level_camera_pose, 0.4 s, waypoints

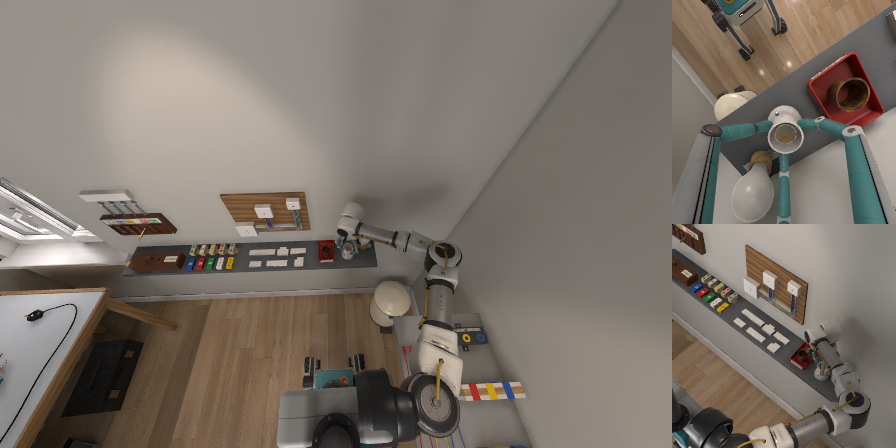R 62 1005 577, -1 100 2, -49 -2 87, 40, tips 0 -25 198, 24 15 199, -22 13 199. Base. Camera 1060, 0 81 59, 100 0 0
R516751394499600502451498587040t500500500i500500500m500500500 B500500500

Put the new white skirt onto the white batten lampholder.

R515752394501600502545498589025t500522493i465480485m532482487
